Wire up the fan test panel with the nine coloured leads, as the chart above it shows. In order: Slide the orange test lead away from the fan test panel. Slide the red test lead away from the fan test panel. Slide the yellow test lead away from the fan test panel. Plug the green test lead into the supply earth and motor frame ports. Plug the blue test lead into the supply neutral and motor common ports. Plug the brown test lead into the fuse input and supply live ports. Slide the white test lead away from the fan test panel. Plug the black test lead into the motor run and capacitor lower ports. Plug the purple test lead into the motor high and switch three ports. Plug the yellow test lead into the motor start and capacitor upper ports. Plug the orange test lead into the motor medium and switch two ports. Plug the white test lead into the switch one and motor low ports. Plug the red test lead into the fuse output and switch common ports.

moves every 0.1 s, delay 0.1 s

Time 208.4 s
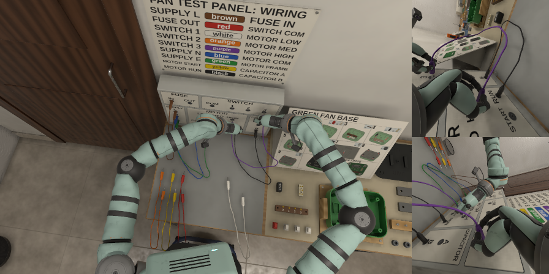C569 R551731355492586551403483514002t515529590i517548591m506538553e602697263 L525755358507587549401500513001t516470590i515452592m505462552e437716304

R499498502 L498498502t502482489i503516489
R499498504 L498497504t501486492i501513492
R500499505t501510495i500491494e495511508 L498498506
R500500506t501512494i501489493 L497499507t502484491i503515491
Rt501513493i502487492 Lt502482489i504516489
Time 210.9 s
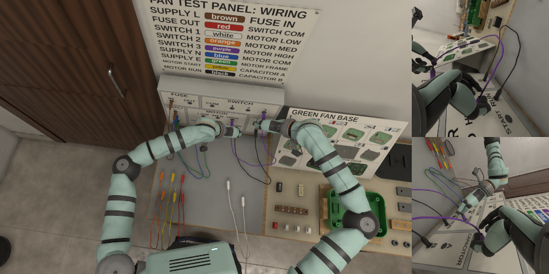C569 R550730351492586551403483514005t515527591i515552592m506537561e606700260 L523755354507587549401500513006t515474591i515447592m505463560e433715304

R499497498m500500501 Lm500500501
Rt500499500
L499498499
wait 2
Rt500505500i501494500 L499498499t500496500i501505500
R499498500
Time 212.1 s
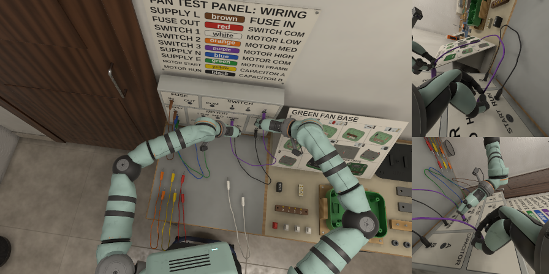C569 R550730351492586551403483514000t515532591i516544592m506537562e605700261 L523755355507587549401500513000t514468591i516455592m505463562e433715304

R499498500i500495498 L499498500t500496500i501505499
R499499501t500504498i500495497 L499499501t500495499i500503498
R500499502t501513492i502488491m500500498 Lt501495497i501506496
R500500504t503519486i505482484m500500497 L500500504t502487492i503513491m500500498
R500501507t503521485i505481483 L500500507t503481486i504518485m500500497
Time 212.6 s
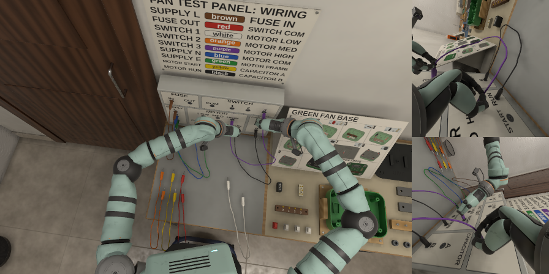C569 R550730352492586551403482514000t515532591i516543592m506537561e605700262 L523755355507587549401500513000t515467591i516456592m505463562e434716304

R500501508m500500497 L500501508t504479485i505519484
R501502509 L500502510m500500497
R501502511m500500497 L499502511
R501502512 L500503512m500500497
R500502509m500500497 Lt503480486
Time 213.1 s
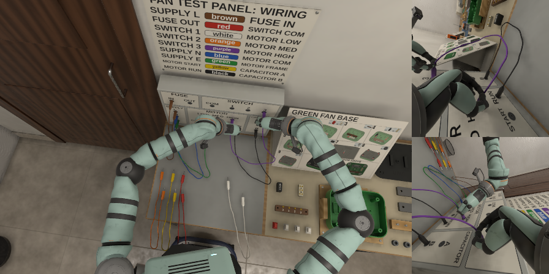C569 R550730354492586551403483514000t515533590i516543591m506537557e603701264 L524755357507587549401500514000t515467590i516457591m506463558e437717304

Lm500500497
Rm500500498 L499502509
Rm500500498 Lm500500498
Lm500500498
Lm500499498
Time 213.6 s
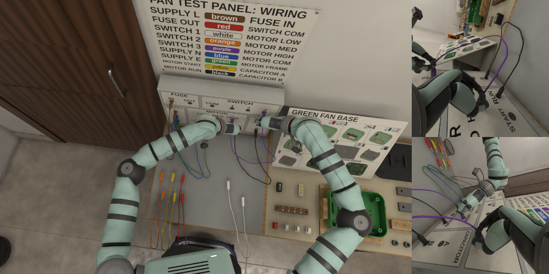C569 R550730354492585552403483514000t515533590i516543591m506537553e602702264 L524755357507587549401501513000t515467590i516458591m506463554e437717304

Ri505481485m500501499
R500501504t502517489i503485488m500500501 L499500505t502483489i503514489m500500501
R499499499t500505496i501497496m499499505 L498498500t501495496i501502496m500502503
R498498497t500494499i499510499m499499508 L498498498t500506500i499490500m500501507
Rt499491500i498513500m499501506 L499497498t499510501i498488500m500499506
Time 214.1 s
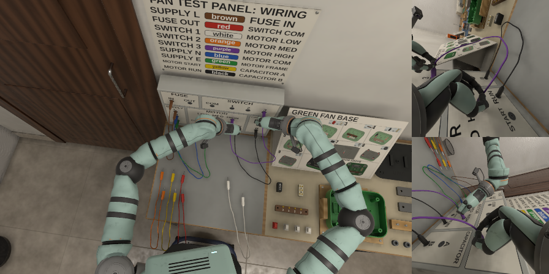C569 R550730353492586551403483514000t515532589i516545590m505536557e604701263 L524755357507587549401500513000t515467589i516455590m506464556e435716304

R499494495t499489501i498513501m500500504 L499494496t499512501i498487501m500500505
R499491492t499493501i499507501m500500502 L498491492t499510501i499493501m500500504
R499490487t500498500i500501500 L497489487t500503500i500498501
R498490482m500500501 L497490483t500499500i500501500
R497490478t500501500m500500501 L496490478
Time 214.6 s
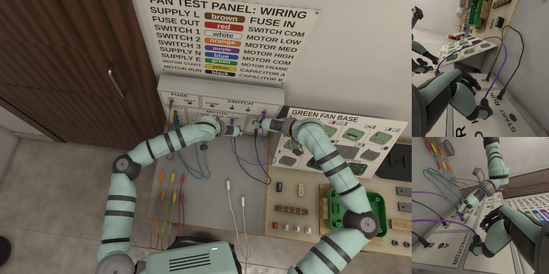C569 R550728350492585551403483514011t514523590i515556591m505537561e606699260 L524752354507587549401500513012t514479591i515443592m506463562e433714304

R497489474 L495489473e487488499
R497488474 L495489474
R498489477 L496490478
R498493483 L497493484
R498495490 L498495489
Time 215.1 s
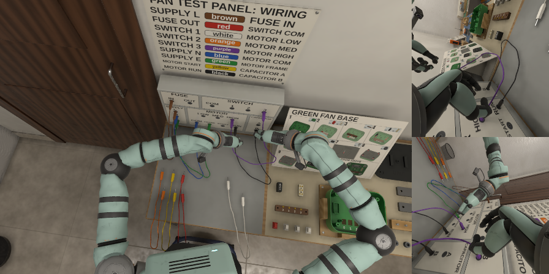C569 R549722336492585552403483514010t514523590i515556591m505537562e612695250 L522747341507587549401500513010t514477590i514444591m506463562e426708303

R499497495 L499497494
R499498498 L499498498
Re499499502
hold
hold
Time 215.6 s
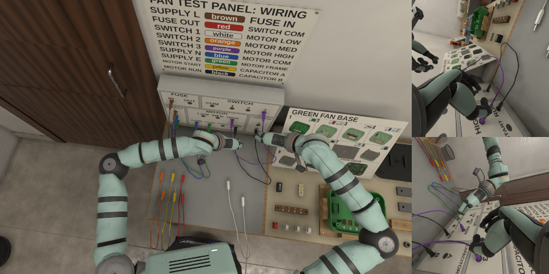C569 R549722335492585551403482514010t514523590i515556591m505537562e612694249 L522746340507587549401500513010t514477590i514444591m506463562e425707303

hold
hold
hold
R499499500 L499499500
hold
hold
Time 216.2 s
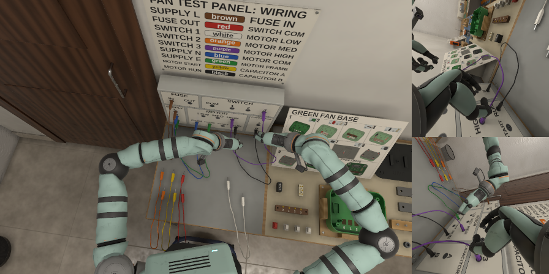C569 R549722336492586551403483514010t514523590i515556591m505537562e612694249 L522746340507587549401500513010t514477590i514444591m506463562e426707303

hold
R499500499 L499499499
Re499497503 L499500499
Re497493501 Le503497497
Re497492501 Le503494495
Re497491501 Le504494494
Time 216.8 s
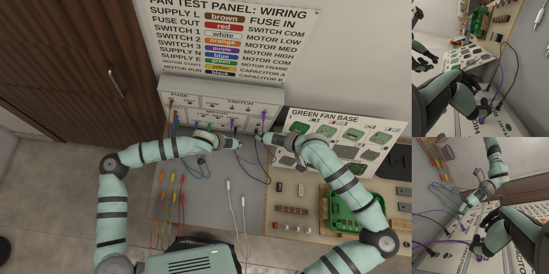C569 R549722336492586551403483514010t514523590i515556591m505537562e612691249 L522746340507587549401500513010t514477590i514444591m506463562e426705302

Re496491502 Le504494494
Re496490502 Le504494493
Re496491501 L499500499e505494493
R499499499e496492501 Le504494494
Re497494502 L499499498e504496495
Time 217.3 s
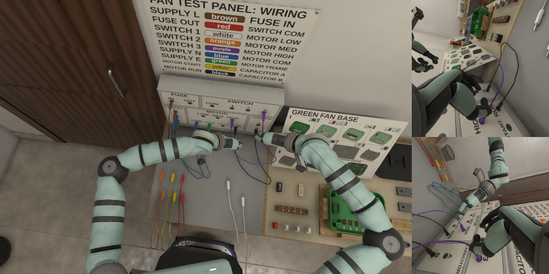C569 R549722336492586551403482514010t514523590i515556591m505537562e611686248 L522746340507587549401500513010t514477590i514444591m506463562e427701299

R499498499e497496502 L499498499e503497496
R499497499e498499502 L499497499
Re498500503
hold
hold
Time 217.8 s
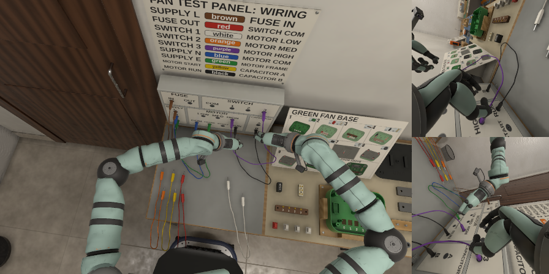C569 R549722336492586551403483514010t514523590i515556591m505537562e610683248 L522747340507587549401500513010t514477590i514444591m506463562e428700297

hold
R494501495 L493500496
R488506491501500499500 L486502494501500500500
R478512486502500498500 L478505492502500500500
R469517481502500498500 L472508489502501499500
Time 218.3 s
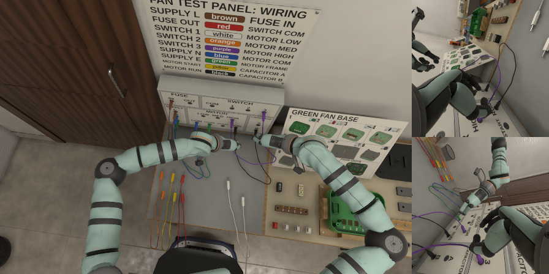C569 R547724334493585551402483514010t514523590i515556591m505537562e610683248 L519747339507587549401500513010t514477590i514444591m506463562e425700297

R463520478502500497500 L468510487502501499500
R461521476502500497500 L467510486502500500500
R461522475502499497500 L467510485502500500500
R461522474502499497500 L468509485502500500500
R460522474502500497500 L468509486502500500500
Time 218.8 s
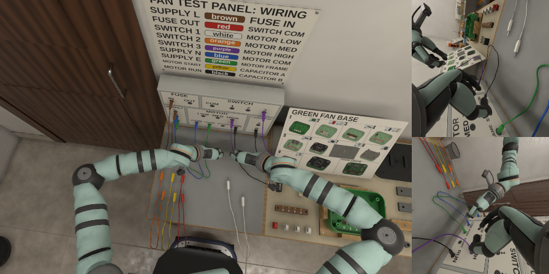C569 R526737321497583555402488513010t514523590i515556591m505537562e604680254 L500754332508584554401501514010t514477590i514444591m506463562e403704291

R460521476503500498500 L468509486502501500500
R461520477503500498500 L468509486502501500500
R460520477503500498500 L468509486502500500500
R459521477503500498500 L469508487502500500500
R459522478502500497500 L469508487502500500500
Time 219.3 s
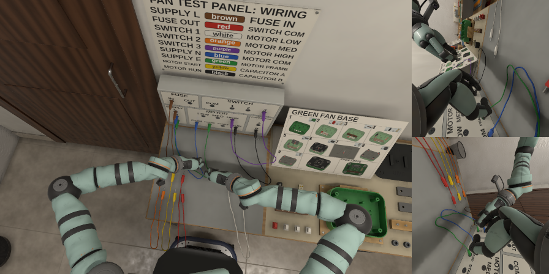C569 R506749310501581558401492512010t514523590i515556591m505537562e597697263 L484759325509582557401501515010t514477590i514444591m506463562e390706283

R457522478502500497500 L470508486502500500500
R456522479502500498500 L472508486502500500500
R456522479503500497500 L474509487503500500500
R458523479503500497500 L477512487503500500500
R463523483502500498500e458525504 L483514488502501500500
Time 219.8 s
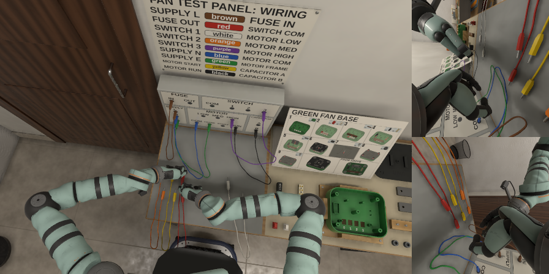C569 R479763298506578562401498513010t514523590i515556591m505537562e569720274 L466765318509578562401500515010t514477590i514444591m506463562e374707269

R469520487502500498500e465518501 L489515490502501500500
R478515491 L496513493
R485510494 L501509495501500500500
R493505497 L502504497
hold
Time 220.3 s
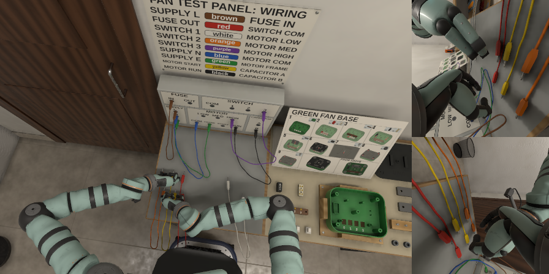C569 R465773293508577564401500513010t514523590i515556591m505537562e556727273 L462772314510576564401500516010t514477590i514444591m506463562e372711265

hold
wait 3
R502498499 L502498499
R503498499
hold
L501499498
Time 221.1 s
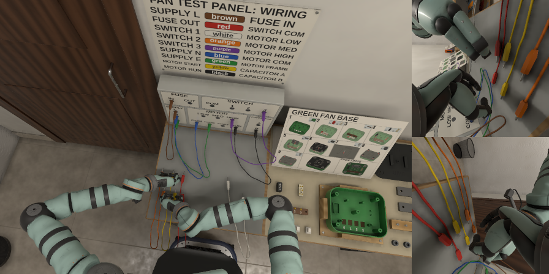C569 R465773293508577564401500513010t514523590i515556591m505537562e557727273 L462772314510577564401500516010t514477590i514444591m506463562e372712266

hold
R500499499 L501499499
R501503499 L501502499
R501507499500499499500 L501507499500499500500
R501513499500498499500 L502513499
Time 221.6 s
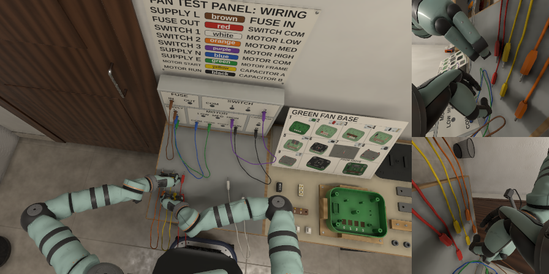C569 R465774293508577564401500513010t514523590i515556591m505537562e557727273 L462773314510577564401500516010t514477590i514444591m506463562e372712266

R501519499500497500500 L502519498
R501519500 L501519498
R501517499 L501517498
R501514499 L501515498
R501511499 L501511499
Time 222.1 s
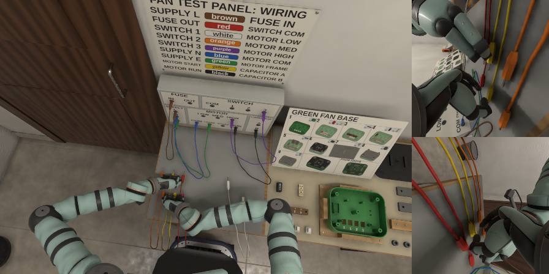C569 R465784293507577564400501509010t514523590i515556591m505537562e557733270 L463784314510577564401500515010t514477590i514444591m506463562e374722264

R501507499e499502500 L500507499
R501505499e499500500 L500503499
R501504500t503500501e500501499 L501501499
Rt505500501e501501499 L501500500500499500500
Rt506500501
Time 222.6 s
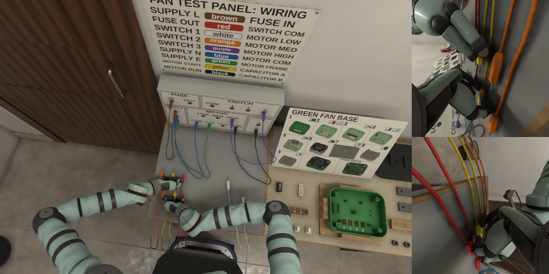C569 R465787293507577564400501509010t510524590i515556591m505537562e556733270 L463787314510576564401500515010t514477590i514445591m506463562e375723264

Li500500501
Rt506502501i500498500 Lt501498500i500502500
Rt504504501i500495501 Lt501496500i500504500
Lt501496500
Ri501495500 Lt501496500i501504500
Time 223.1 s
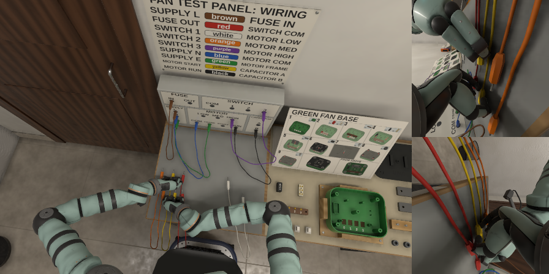C569 R465787292507577564400501509005t511526590i515552592m505537562e556733270 L463787314509576564401500514007t514475590i515447591m506463562e375724264

Rt504502500i501494499 Li501504500
Rt504502500i501494499 Li501504500
Rt504502500i501495500 Lt500498500i500504500
Rt504502499i500496498 Lt500499499i500502499
Rt505511495i502488493m500500498 Lt501491495i501509495m500500498
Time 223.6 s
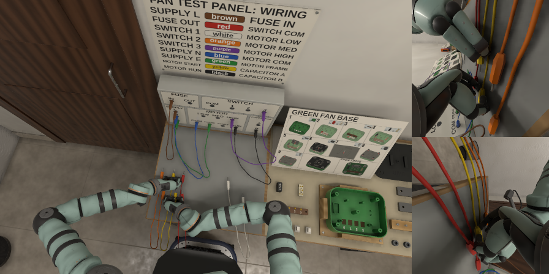C569 R465787293507577564400501509003t511527590i516548592m505537562e556733270 L463787314509577564401500514003t514472590i515450591m506463562e375724264

Rt506519490i504482487m500500497 Lt502485491i503515491m500500497
Rt506521488i504481485 Lt503483490i504516490
Rm500500497 Lt503482490i504517490m500500497
Ri504480485 Lm500500497
Ri504480485m500500497
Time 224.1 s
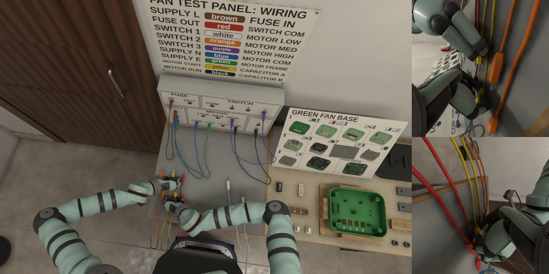C569 R465787293507577564400501509002t511527590i516547592m505537558e556733270 L463787314509577564401500514001t515471589i515452590m506463558e375724264

Li504517489m500500497
R502502501
R502498502t506522487m500500498 L500495500
R503492503 L499488501t503482489m500500498
R505483504 L499478502t502483490i503515490m500500498
R506473504t504518489i504483488m500500498 L499469503t501488493i502511493m500500498
